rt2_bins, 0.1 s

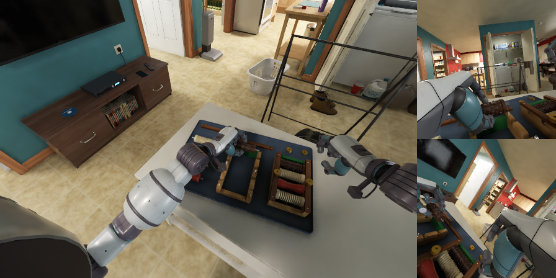R 640 -208 961, 34 17 -92, 83 41 38, 11, tips 24 36 134, 26 81 135, 8 54 93. L 657 65 883, 43 -52 -74, -86 -1 -50, 16, tips 21 -34 153, 23 -84 154, 8 -56 79. Camera 170 27 1472, 61 23 -76, 36 -93 0

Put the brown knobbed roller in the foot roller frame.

0 128 128 128 128 128 128 231 128 128 128 128 128 128 128 128 128 128 127 121 128 127 128 253 128 128 128 128 128 128 128 128 128
